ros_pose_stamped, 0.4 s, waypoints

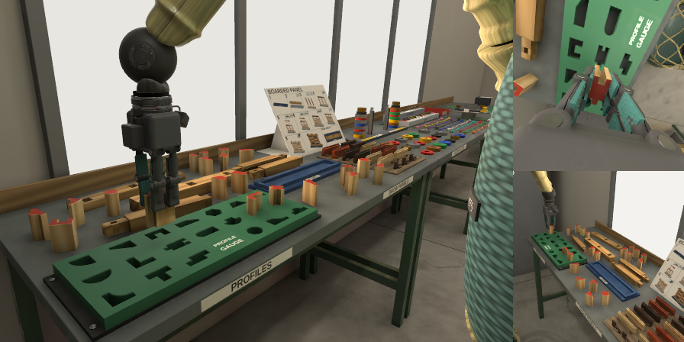R 680 54 131, 0 0 -100, -94 34 0, 24. Base. Camera 301 518 354, 37 -88 -29, -92 -39 1
pose: {position: {x: 0.6798, y: 0.0539, z: 0.1306}, orientation: {x: -0.573, y: 0.820, z: 0.000, w: 0.000}}
gripper: {position: 0.0240}
base: {forward: 0.0000, left: 0.0000, turn_left: 0.000}

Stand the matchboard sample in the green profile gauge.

pose: {position: {x: 0.6748, y: 0.0381, z: 0.1230}, orientation: {x: -0.573, y: 0.819, z: 0.001, w: 0.000}}
gripper: {position: 0.0144}
